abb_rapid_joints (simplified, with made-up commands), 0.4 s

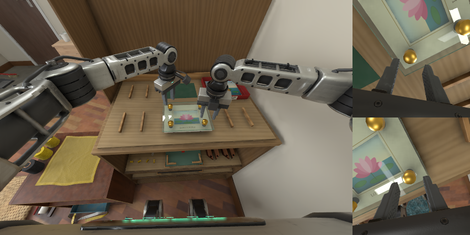R joints 80 38 -89 102 82 -87 77, 437 -143 889, 0 0 -100, -24 -97 0, 40. L joints 81 7 -86 58 81 -88 -80, 539 25 889, 0 0 -100, -75 66 0, 40. Torso joints 404. Base. Camera 116 -1 1272, 63 -1 -78, -2 -100 0
T_ROB_R: MoveAbsJ [80.2,38.5,-88.9,101.9,81.6,-86.8,77.2], v10, fine, tool0;
T_ROB_R: g_MoveTo 39.8;
T_ROB_L: MoveAbsJ [81.0,6.7,-86.2,58.1,81.0,-87.7,-80.2], v10, fine, tool0;
T_ROB_L: g_MoveTo 39.7;
Set_torso [404.5];
Set_base [0.0,0.0,0.0];

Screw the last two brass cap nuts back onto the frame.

T_ROB_R: MoveAbsJ [85.0,41.5,-85.0,103.5,87.0,-92.6,75.4], v150, fine, tool0;
T_ROB_L: MoveAbsJ [86.2,10.5,-84.6,62.7,84.7,-92.6,-79.6], v150, fine, tool0;
